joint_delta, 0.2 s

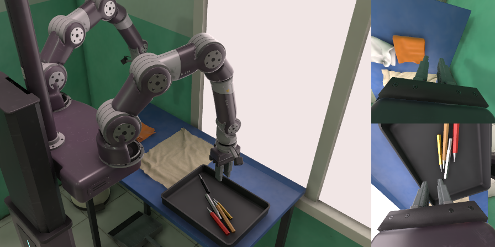R joints 22 38 27 102 2 13 -100, 385 -320 113, 0 1 -100, -97 23 0, 25. L joints 7 43 18 87 0 28 -96, 515 243 163, 7 1 -100, 100 1 7, 25. Torso joints 811. Base. Camera -444 -913 1041, 60 56 -58, 69 -72 1

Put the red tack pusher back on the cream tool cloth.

R564505522515506458445497 L500500500500499500501500 B500500500
